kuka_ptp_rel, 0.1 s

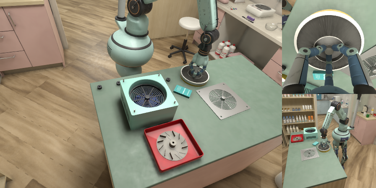R joints 59 38 112 7 28 11, 233 -399 890, -1 0 -100, 25 -97 0, 18, tips 0 -17 146, 15 8 146, -15 8 146. Torso joints 318. Base. Camera -414 -1019 1560, 29 61 -74, 93 -35 7

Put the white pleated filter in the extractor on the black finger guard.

PTP_REL {A1 0.05, A2 -0.88, A3 0.13, A4 -0.16, A5 0.73, A6 0.13}
GRIP(3.3)
